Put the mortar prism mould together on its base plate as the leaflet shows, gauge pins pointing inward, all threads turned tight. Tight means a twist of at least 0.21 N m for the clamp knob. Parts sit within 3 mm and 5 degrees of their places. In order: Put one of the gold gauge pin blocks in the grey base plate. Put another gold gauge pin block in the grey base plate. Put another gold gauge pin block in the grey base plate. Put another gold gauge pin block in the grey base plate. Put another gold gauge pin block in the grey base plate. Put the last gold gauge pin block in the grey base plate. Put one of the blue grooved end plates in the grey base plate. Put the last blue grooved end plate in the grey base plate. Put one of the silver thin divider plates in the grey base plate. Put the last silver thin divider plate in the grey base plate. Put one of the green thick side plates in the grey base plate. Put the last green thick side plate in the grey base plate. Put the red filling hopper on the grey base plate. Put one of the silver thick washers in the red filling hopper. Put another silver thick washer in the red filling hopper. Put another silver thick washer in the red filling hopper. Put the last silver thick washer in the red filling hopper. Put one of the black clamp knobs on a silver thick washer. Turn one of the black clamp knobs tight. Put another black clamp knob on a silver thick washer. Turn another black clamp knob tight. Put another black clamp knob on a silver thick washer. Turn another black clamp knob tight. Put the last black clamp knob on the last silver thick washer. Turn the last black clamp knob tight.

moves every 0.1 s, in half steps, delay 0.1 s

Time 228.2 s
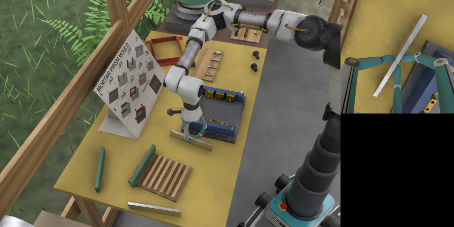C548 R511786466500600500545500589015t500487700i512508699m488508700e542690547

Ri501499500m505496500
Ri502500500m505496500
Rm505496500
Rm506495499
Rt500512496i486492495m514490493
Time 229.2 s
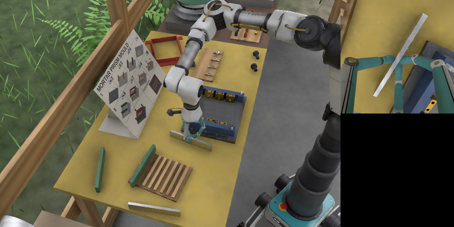C548 R511787466500600500545500589003t500488698i505505697m498505699e542690547

R503464500
R503434500
R504410501
R509388508500510500500m530475480
R516384521500522500500
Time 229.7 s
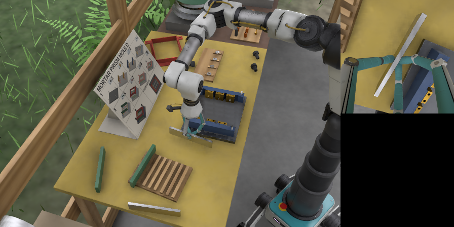C548 R511779466500600500545500589003t500488698i505505697m498505699e542688548

R527406540500538500500m529474480
R536440553500552500500
R541468563500562500500
R543486564500566500500
R542490566500568500500
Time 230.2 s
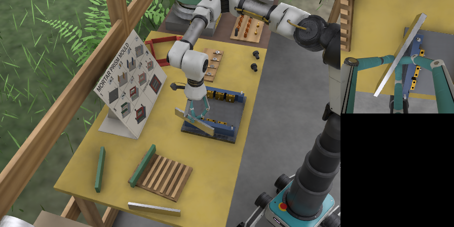C548 R516763475500600500567500574003t500488699i505504697m498504699e549674556

R542494566500568500500m528473480
R542494566500568500500e560424537
R543494567500566500500e561428530
R545494565500566500500
R542494566500568500500
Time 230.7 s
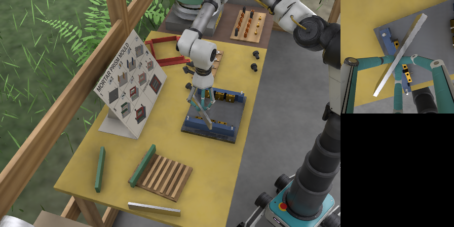C548 R524763488500600500594500533003t500488699i505504697m498504699e560658563

R543494564500568500500t501530487m528472479
R540496564500566500500
R538504560500562500500
R536514553500554500500
R526524537500538500500
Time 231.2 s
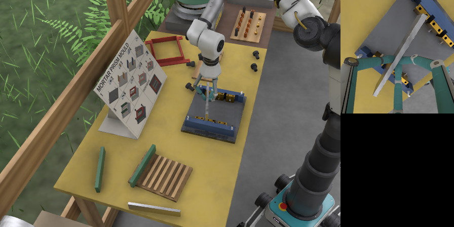C548 R532763502499600500599501486003t500487699i505504697m498504699e572644567

R516526521500522500500t501530487m527471479
R509518508
R504508501
hold
hold
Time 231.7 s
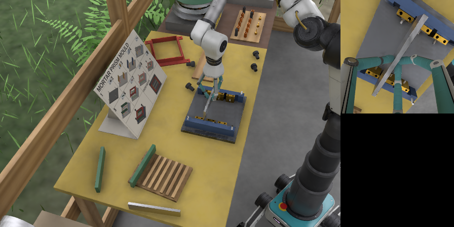C548 R535769507500600500595500469002t500487699i504504697m497503699e574642567

hold
R503496500497500500500
R504498501493500502500t501530487m527470480
R504500501492498504500
R507502501490498502500
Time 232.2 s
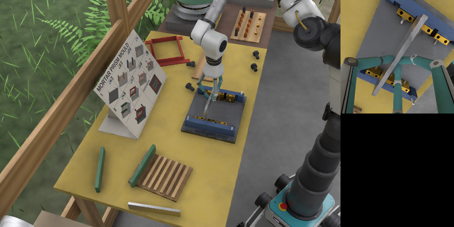C548 R535769507499600498595500469002t500487699i504504697m497503699e575642567

R504502498
R503502500t501531487m527471479
R500500500
R500500500
R501498498
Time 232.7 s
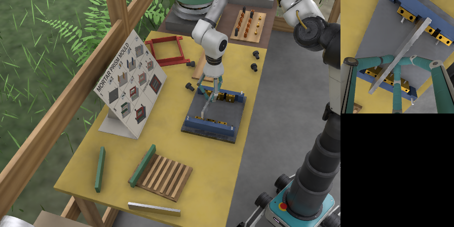C548 R535771507499600494595499470002t500486699i503504697m496502699e576642568

R505498497t501531486
R509498495t501531487
R511498496t501531487
R507498498t501532487
R501498498t501532487
